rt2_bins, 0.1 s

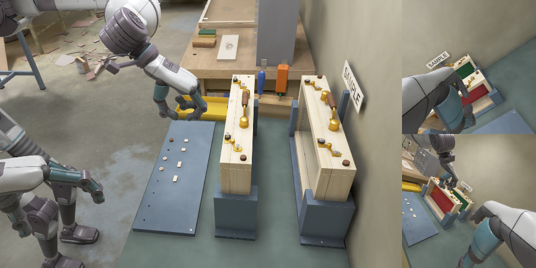R 620 -516 347, 25 15 -96, 84 46 30, 119, tips 21 -14 152, 30 130 154, 6 130 155. L 777 -186 316, 2 0 -100, -100 0 -2, 7, tips 24 -38 133, 26 -79 135, 9 -54 93. Base. Camera 954 -828 783, -16 77 -62, 99 15 -6

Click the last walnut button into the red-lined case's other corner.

0 128 128 128 128 128 128 0 128 128 128 128 128 128 128 128 128 111 134 129 128 128 128 239 128 128 128 128 128 128 128 128 128 128 128 128
